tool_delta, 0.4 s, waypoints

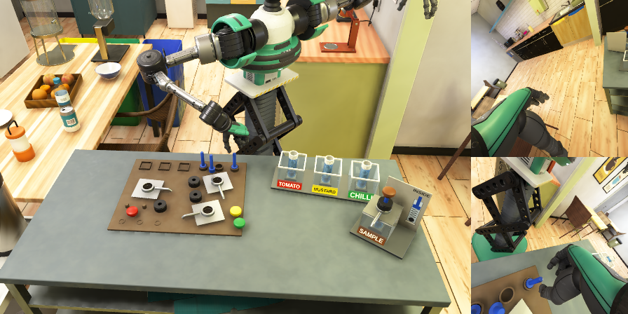R -11 869 1109, 0 100 -1, 80 1 59, 20, tips 15 22 124, 15 72 126, 7 43 74, -10 40 66, -22 39 59. L 675 520 1492, 0 100 0, -65 0 76, 96, tips 15 12 123, 21 -106 124, 4 -106 125, -13 -107 122, -28 -104 102. Base. Camera 985, -1 64 77, 100 1 0

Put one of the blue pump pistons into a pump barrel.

R500500507500500500499t500500500i500499500m500500500r500500499l500500500 L500499500 B500500500
